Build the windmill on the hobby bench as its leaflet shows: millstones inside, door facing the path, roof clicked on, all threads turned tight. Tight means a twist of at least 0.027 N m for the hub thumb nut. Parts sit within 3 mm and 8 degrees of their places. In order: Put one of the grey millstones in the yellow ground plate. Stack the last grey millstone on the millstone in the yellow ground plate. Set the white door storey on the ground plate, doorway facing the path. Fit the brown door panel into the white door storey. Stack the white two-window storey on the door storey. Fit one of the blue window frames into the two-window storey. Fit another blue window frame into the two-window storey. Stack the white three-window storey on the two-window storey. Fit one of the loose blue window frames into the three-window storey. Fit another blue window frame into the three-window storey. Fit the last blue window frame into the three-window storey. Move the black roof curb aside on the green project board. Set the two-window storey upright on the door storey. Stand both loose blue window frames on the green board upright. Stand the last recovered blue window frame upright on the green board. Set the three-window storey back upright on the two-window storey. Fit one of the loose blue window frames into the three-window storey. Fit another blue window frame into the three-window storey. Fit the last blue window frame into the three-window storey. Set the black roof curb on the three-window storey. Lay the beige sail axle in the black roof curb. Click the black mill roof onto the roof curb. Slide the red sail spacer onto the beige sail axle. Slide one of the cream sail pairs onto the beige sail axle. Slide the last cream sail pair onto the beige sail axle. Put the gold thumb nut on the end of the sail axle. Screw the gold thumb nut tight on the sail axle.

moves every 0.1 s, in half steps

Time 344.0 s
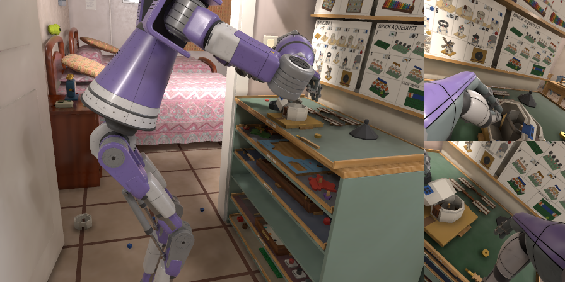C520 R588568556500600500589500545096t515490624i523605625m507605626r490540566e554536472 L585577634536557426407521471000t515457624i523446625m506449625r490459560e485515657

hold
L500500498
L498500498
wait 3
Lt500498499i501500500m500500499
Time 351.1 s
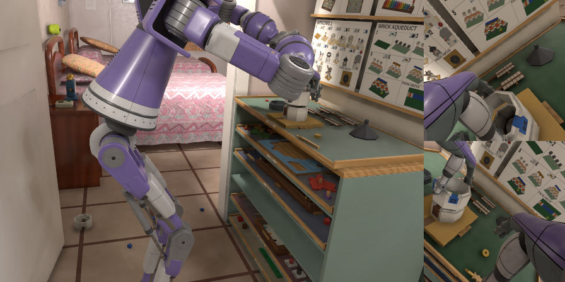C520 R588568556500600500589500545096t515490624i523605625m507605626r490540566e554536472 L597572610500600499404500471094t515509624i523399626m506401626r490457555e514494638

L500502500
L500510500502500500500
L500518498502502500500
L500518498502502500500
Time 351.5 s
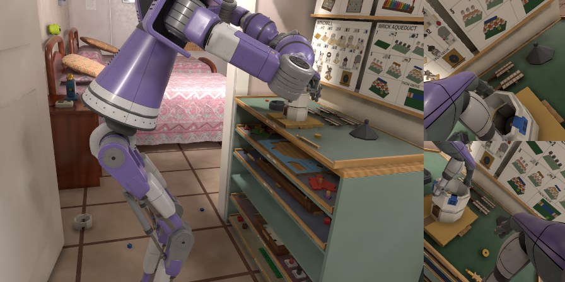C520 R588568556500600500589500545096t515490624i523605625m507605626r490540566e554536472 L597574609499600500404499471094t515509624i523400626m506401626r490457555e514495638

L500510498
L500506500
L500506500e503498496
L500506500
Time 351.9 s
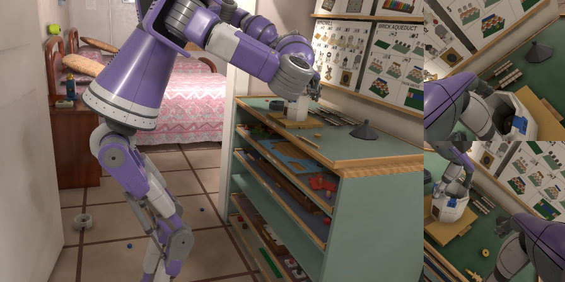C520 R588568556500600500589500545096t515490624i523605625m507605626r490540566e554536472 L597576609499600501404500471094t515509624i523399626m506401626r490457555e515496637

hold
hold
hold
R479512478500498502500 Lt500489502i500506501m500505500
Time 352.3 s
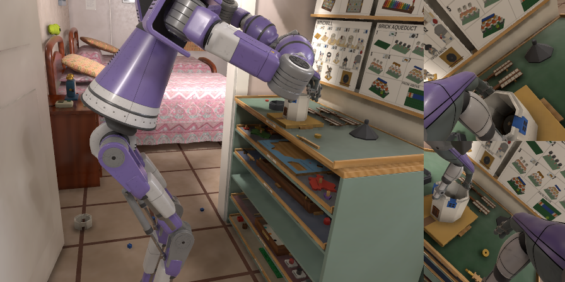C520 R588568556500600500589500545096t515490624i523605625m507605626r490540566e554536472 L598577609500600501404500471094t515509624i523399626m506401626r490457555e515496637

R459526453499494504500 Lt500496501i500502501m500502500
R442542432499494504500 Lt500501500i500499500m500499500
R437548425499494506500 L500496500t500501500i500498500m500499500
R436558421497494506500 L500476500t500501499m500498500
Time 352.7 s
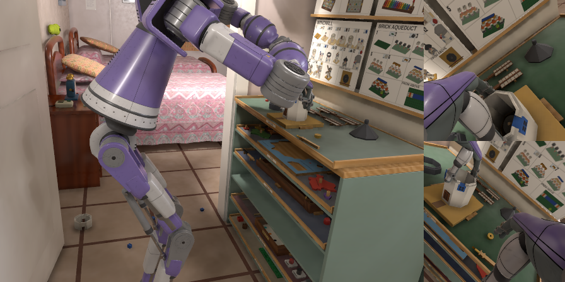C520 R578575544497600500588503548096t515490624i523605625m507605626r490540566e547538458 L598577609500600501404500471096t515511623i524398625m506400626r490457555e515496637

R440562419497494506500 L500454500
R446570422497494506500 L500442500
R450578423497494506500e443486426 L496440499t500499501i500499500m500497500r500502504e487464504
R459582430497494506500e450484437 L482438497500504502500r500503506e478460511
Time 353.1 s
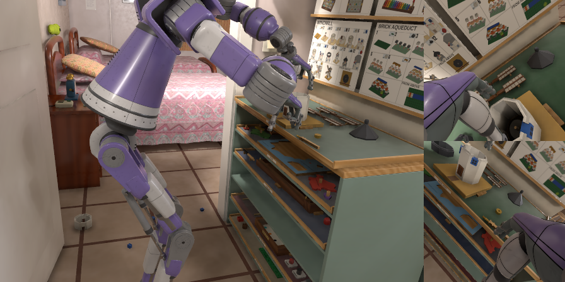C520 R566590528494600498585507552096t515490624i523605625m507605626r490540566e535538441 L597566609500600501404500471096t515511623i524398625m506398626r490457556e513490638

R465588431497494506500e452486449 L462438498498506502500i500499500r500502508e464460522
R472596437497494506500e458494463 L432448497497510504500i500499500e443466537
R477598441495496503500e466502474 L408462495495512503500m500499500r500500504e430474545
R484602449495496503500 L395486495495514505500r500500503
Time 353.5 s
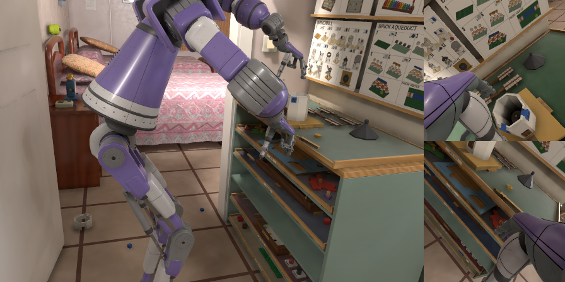C520 R560609515490599495583511555096t515490624i523605625m507605626r490540566e526536433 L585555608498600499403498478096t515510624i524397625m506396626r490459564e502483645

R490608452495496503500 L389504498495514505500
R495610457495496503500 L392528500497514506500
R498608461495496503500 L398548501497512506500e430544543
R501596470495496503500 L409566501499512506500
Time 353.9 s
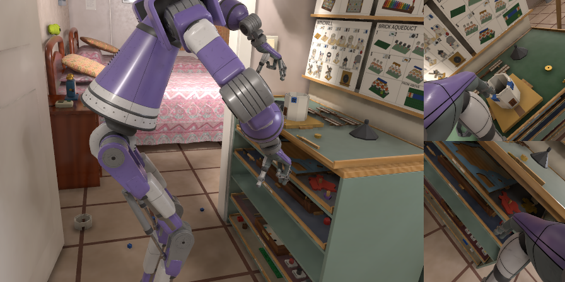C520 R558632505488599492581515557096t515490624i523605625m507605626r490540566e522542434 L562560608496600497401495487096t515511623i524398625m506395626r490459566e486488656

R504578478495496503500 L418574503499510506500i500498499
R502546488 L426584504499510506500e452560522
R501516496 L434590505499508506500
L440596508499508504500
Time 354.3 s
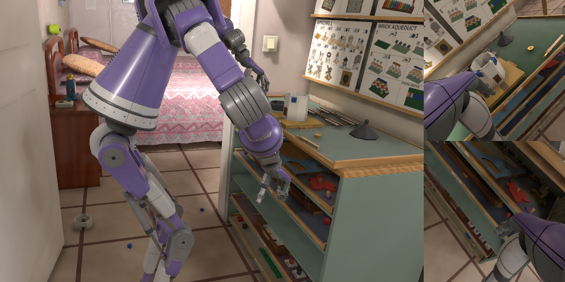C520 R558642502486598489579517559096t515490624i523605625m507605626r490540566e522546437 L547576609492600497401492494096t515511623i523400626m506395626r490459566e476500660

L446602509501506504500e472556508
L452602506501506504500
L456604507501506504500
L462606508501504504500e492556497
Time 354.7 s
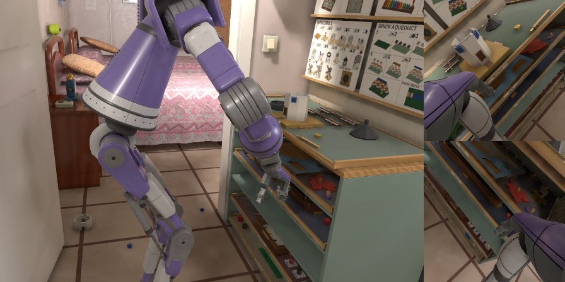C520 R558642502486598489579517558096t515490624i523605625m507605626r490540566e522546437 L536598611489599498401489499096t515511623i523400626m506395626r490459566e473511661

L466606509501504504500e499556494
L468608509501504504500e508552489
L472606508502504502500e514550486
L474610508502504502500e519554483
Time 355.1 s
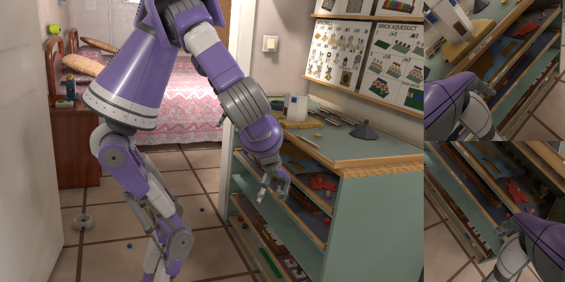C520 R558642502487599489579517558096t515490624i523605625m507605626r490540566e522546437 L529620613486599500401486501096t515511623i523400626m506395626r490459566e474522659

L476610508502506502500
L481596507501506504500
L485578506499506504500
L493546503
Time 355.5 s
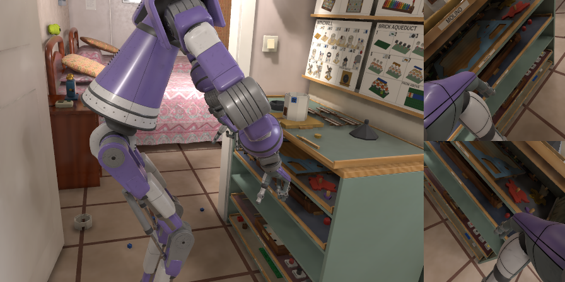C520 R558642502486599489579517558096t515490624i523605625m507605626r490540566e522546437 L525640614483598501402482506096t515511623i523400626m506395626r490459566e477533655

hold
hold
hold
hold
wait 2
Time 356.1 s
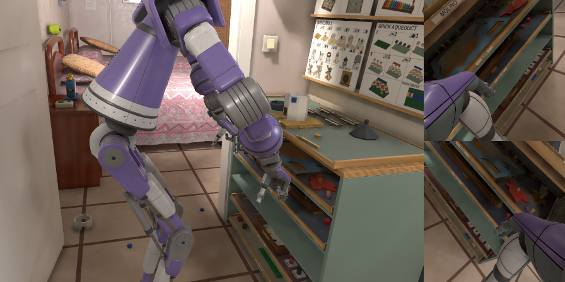C520 R558642502486599489579517558096t515490624i523605625m507605626r490540566e522546437 L525642615483598501402483506096t515511623i523400626m506395626r490459566e477534654

Le476514500
Le460526497
L498502502e454528496
Le459528493
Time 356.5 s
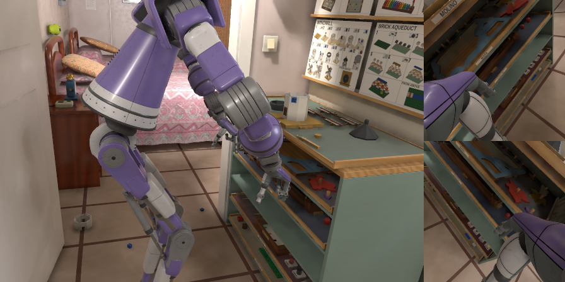C520 R558642502486599489579517558096t515490624i523605625m507605626r490540566e522546437 L525642615483598501402483506096t515511623i523400626m506395626r490459566e471538654

Le457528493
Le459528491
Le460528487
Le462528486
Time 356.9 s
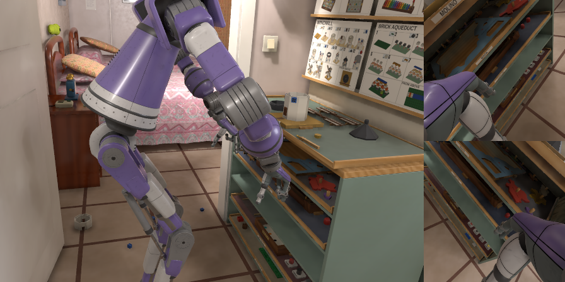C520 R558642502486599489579517558096t515490624i523605625m507605626r490540566e522546437 L525642615482598501402482506096t515511623i523400626m506395626r490459566e463544652

Le462530482
Le463532480
Le461532477
L500500500e462534473
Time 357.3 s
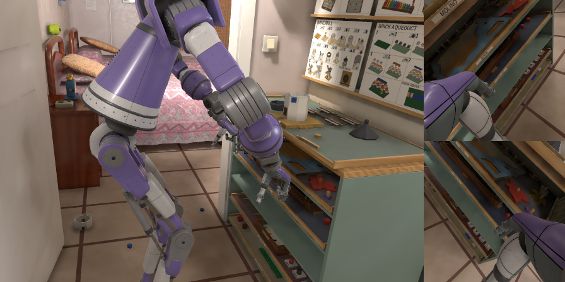C520 R558642502486598489579517558096t515490624i523605625m507605626r490540566e522546437 L525642615482598501402482506096t515511623i523400626m506395626r490459566e455550648

Le462534469
L502500500e463536466
Le462540459
Le463542453
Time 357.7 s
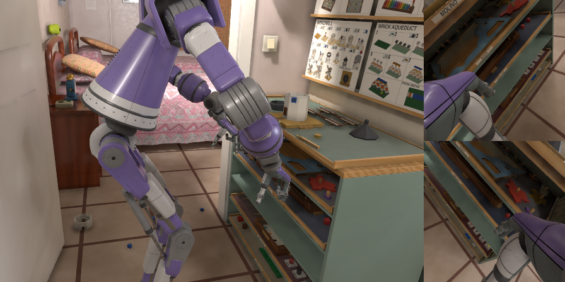C520 R558642502486598489579517558096t515490624i523605625m507605626r490540566e522546437 L525642615482598501402482506096t515511623i523400626m506395626r490459566e447557641

Le464542447
L500500500e467544440
Le471544432
L500500500502500498500e476544425
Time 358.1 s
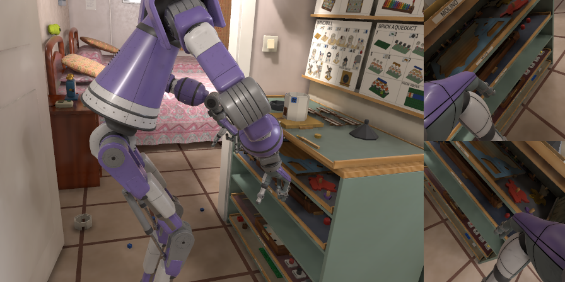C520 R558642502486599489579517558096t515490624i523605625m507605626r490540566e522546437 L525642615483598501402483506096t515511623i523400626m506395626r490459566e440566629

Le481544420
Le490542415
Le496528440
L500500500
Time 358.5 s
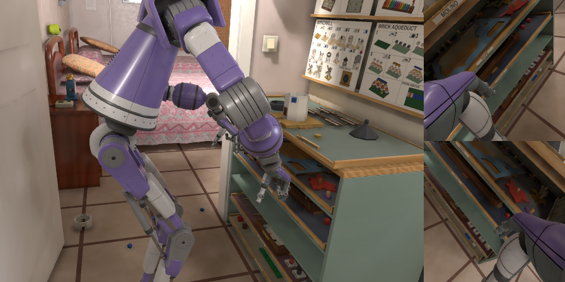C520 R558642502486599489579517558096t515490624i523605625m507605626r490540566e522546437 L525642615483599501402483506096t515511623i523400626m506395626r490459566e437574614

hold
hold
hold
hold
Re486510500
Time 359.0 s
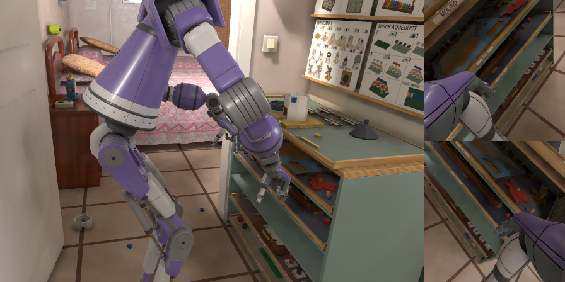C520 R558642502486599489579517558096t515490624i523605625m507605626r490540566e522546437 L525642615483599502402483506096t515511623i523400626m506395626r490459566e437574614

Re470522497
Re458530499
Re455534501
R502500500e453534504
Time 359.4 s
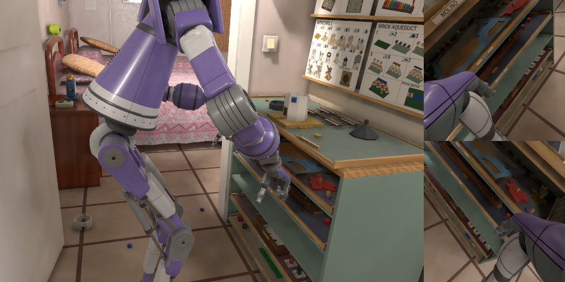C520 R558642502486599490579517559096t515490624i523605625m507605626r490540566e514552437 L525642615483599502402483506096t515511623i523400626m506395626r490459566e437574614

Re450536508
Re445538513
Re442540519
Re441542525
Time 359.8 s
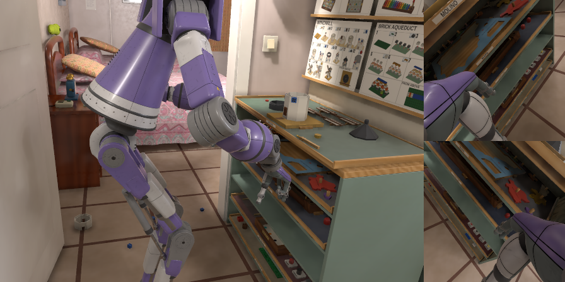C520 R558642502486598490579517559096t515490624i523605625m507605626r490540566e504559439 L525642615483599502402483506096t515511623i523400626m506395626r490459566e437574614

Re442542529
Re439544537
Re440544547
Re442542555
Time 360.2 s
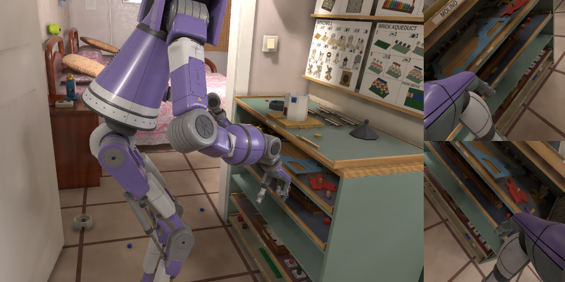C520 R558642502486599490579517559096t515490624i523605625m507605626r490540566e492568447 L525642615483599502402483506096t515511623i523400626m506395626r490459566e437574614

Re445542562
Re448540570
Re450538579
Re458532584
